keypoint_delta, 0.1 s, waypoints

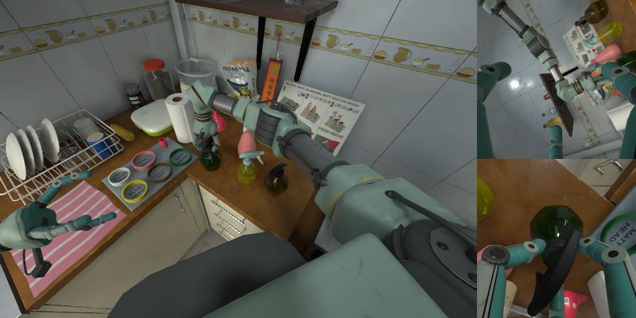R -123 542 543, 0 100 1, -82 0 57, 32, tips 0 -23 146, 21 12 146, -20 13 147. L -325 374 192, 89 0 46, 0 100 0, 121, tips 0 68 147, 59 -34 147, -59 -34 147. Base. Head -22 49. Camera 673, 0 75 66, 100 0 0

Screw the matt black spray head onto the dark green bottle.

R501490500488499506513500493t500516493i478491490m523486488 L501500500500504500498495501t500501500i500500500m499500500 B500500500 E501500
